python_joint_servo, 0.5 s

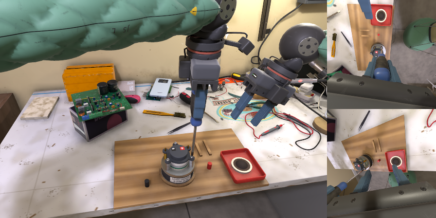R joints 121 77 -110 123 111 -72 65, 627 -363 923, 15 40 -91, -33 -84 -42, 60. L joints 111 9 -91 96 -69 90 -36, 646 -208 995, 0 0 -100, -84 54 0, 29. Torso joints 453. Camera 342 65 1261, 71 -43 -56, -52 -86 1
right.servo_j([2.109, 1.352, -1.925, 2.143, 1.934, -1.254, 1.130])
right.gripper.move(0.060)
left.servo_j([1.938, 0.162, -1.590, 1.681, -1.212, 1.569, -0.628])
left.gripper.move(0.029)
torso.move(0.453)

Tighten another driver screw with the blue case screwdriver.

right.servo_j([2.110, 1.351, -1.924, 2.142, 1.935, -1.256, 1.131])
left.servo_j([2.056, 0.152, -1.721, 1.679, -1.104, 1.457, 0.440])
left.gripper.move(0.000)
torso.move(0.452)
